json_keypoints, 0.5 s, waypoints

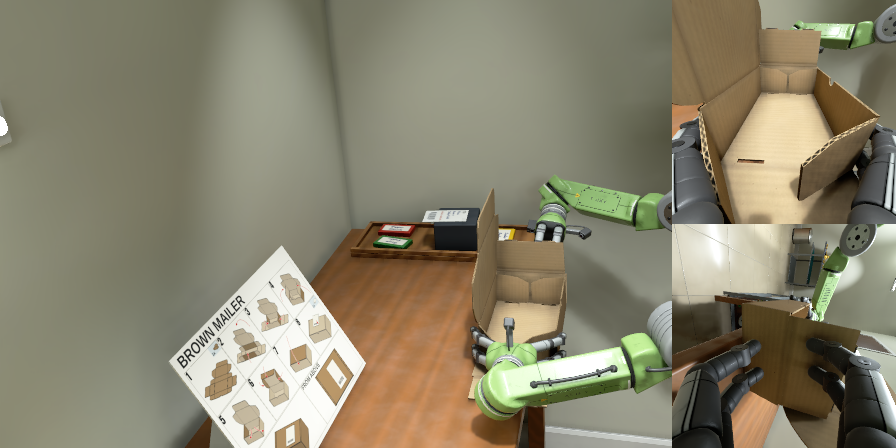R 515 -153 857, 6 95 -31, -14 32 94, 50, tips 18 -33 147, 18 33 147, -18 36 147, -18 -33 147. L 546 97 807, 2 -98 -21, -100 -2 0, 126, tips 18 86 137, 18 -84 140, -18 -82 140, -18 87 138. Base. Camera 374 1415 1638, 34 -86 -38, -94 -32 -12
{"right": {"points": [508.3, -266.6, 894.7, 520.3, -164.0, 824.3, 510.7, -141.7, 889.6], "thumb": [18.0, -33.0, 146.6], "index": [18.4, 32.6, 146.6], "middle": [-18.4, 36.3, 146.9], "ring": [-18.4, -32.9, 146.5]}, "left": {"points": [543.6, 214.0, 832.5, 473.3, 95.1, 807.3, 619.3, 98.4, 807.5], "thumb": [18.0, 86.2, 136.9], "index": [18.4, -84.4, 140.4], "middle": [-18.4, -82.2, 140.1], "ring": [-18.4, 86.6, 137.8]}, "base": [0.0, 0.0, 0.000]}

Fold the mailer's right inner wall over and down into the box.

{"right": {"points": [508.6, -217.8, 920.9, 512.5, -135.2, 827.0, 511.7, -97.3, 887.3], "thumb": [18.1, -33.2, 146.7], "index": [18.4, 34.4, 146.7], "middle": [-18.4, 33.1, 146.2], "ring": [-18.4, -33.2, 146.1]}, "left": {"points": [544.0, 213.8, 831.7, 473.4, 94.9, 806.9, 619.5, 98.0, 806.9], "thumb": [18.0, 86.1, 136.5], "index": [18.4, -80.6, 142.9], "middle": [-18.4, -72.1, 144.3], "ring": [-18.4, 73.3, 143.9]}, "base": [0.1, 0.0, 0.000]}
